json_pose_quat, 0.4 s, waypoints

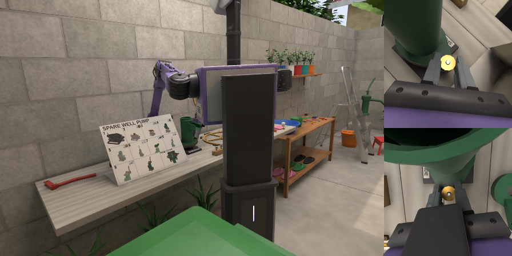R 493 115 882, -29 33 -90, 76 65 0, 27. L 418 242 882, -26 -68 -69, -93 36 0, 28. Base. Camera -929 363 1282, 96 -16 -23, -17 -98 -5
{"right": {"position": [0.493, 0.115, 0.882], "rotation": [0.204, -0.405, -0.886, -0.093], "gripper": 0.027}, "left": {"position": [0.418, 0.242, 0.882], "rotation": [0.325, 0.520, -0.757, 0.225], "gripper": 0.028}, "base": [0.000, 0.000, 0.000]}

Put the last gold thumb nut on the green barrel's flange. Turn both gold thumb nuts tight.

{"right": {"position": [0.496, 0.115, 0.882], "rotation": [0.176, -0.623, -0.748, -0.145], "gripper": 0.017}, "left": {"position": [0.419, 0.241, 0.882], "rotation": [0.376, 0.301, -0.867, 0.129], "gripper": 0.017}}
